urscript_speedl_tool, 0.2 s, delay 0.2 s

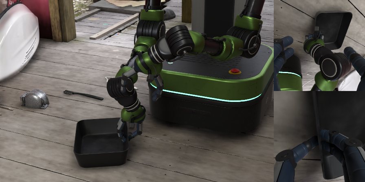R -67 886 1499, -25 95 16, -97 -25 -6, 0, tips 0 -8 145, 12 7 146, -12 7 146. L -11 636 1369, -27 94 22, -96 -27 -3, 92, tips 0 55 145, 12 -54 147, -12 -54 147. Camera 939, -1 42 91, 100 3 0

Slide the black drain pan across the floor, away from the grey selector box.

speedl(in_tool([-0.015, -0.100, -0.023, 0.00, 0.00, 0.00]), a=5) # right
rq_move(255) # right
set_thumb([0.000, 0.000, 0.000]) # right
set_index([0.000, 0.000, 0.000]) # right
set_middle([0.000, 0.000, 0.000]) # right
speedl(in_tool([0.000, 0.000, 0.000, 0.00, 0.00, 0.00]), a=5) # left
rq_move(69) # left
set_thumb([0.000, 0.000, 0.000]) # left
set_index([0.000, 0.000, 0.000]) # left
set_middle([0.000, 0.000, 0.000]) # left
